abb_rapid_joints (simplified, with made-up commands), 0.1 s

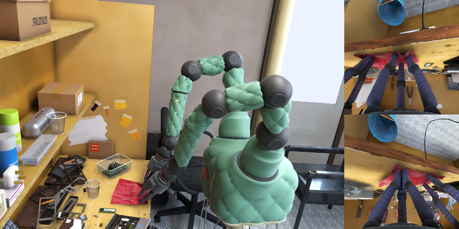R joints 8 6 87 78 -161 21 101, 439 -124 16, 46 13 -88, -66 71 -24, 4. L joints -13 17 89 67 -159 25 169, 456 -33 20, 52 -26 -81, 2 96 -29, 24. Torso joints 319. Camera 593 1061 829, -20 -92 -35, -98 18 8
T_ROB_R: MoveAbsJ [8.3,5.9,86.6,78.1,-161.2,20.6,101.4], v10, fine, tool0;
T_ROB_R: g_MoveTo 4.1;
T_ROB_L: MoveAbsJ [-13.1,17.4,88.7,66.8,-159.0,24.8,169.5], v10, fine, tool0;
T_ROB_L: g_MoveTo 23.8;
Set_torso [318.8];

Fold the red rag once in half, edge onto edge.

T_ROB_R: MoveAbsJ [8.3,6.1,86.5,78.1,-160.9,20.5,101.1], v20, fine, tool0;
T_ROB_R: g_MoveTo 0.0;
T_ROB_L: MoveAbsJ [-13.2,18.9,87.4,67.9,-158.5,25.7,169.1], v60, fine, tool0;
T_ROB_L: g_MoveTo 17.9;
Set_torso [317.0];
